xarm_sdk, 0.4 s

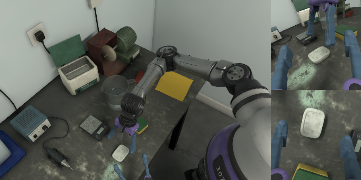R 493 -211 74, 27 27 -92, 71 -71 0, 100. L 471 -111 104, 21 -98 -2, -98 -21 -1, 100. Camera 504 205 970, -10 -60 -79, -99 17 0
right.set_servo_cartesian([492.7, -211.4, 74.2, 179.8, -22.5, 45.1])
right.set_gripper_position(850)
left.set_servo_cartesian([470.6, -110.8, 104.3, -150.9, -88.7, -106.8])
left.set_gripper_position(850)

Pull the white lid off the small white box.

right.set_servo_cartesian([495.1, -202.5, 54.9, 179.7, -22.6, 45.1])
right.set_gripper_position(705)
left.set_servo_cartesian([470.4, -110.9, 104.6, -151.6, -88.6, -106.1])
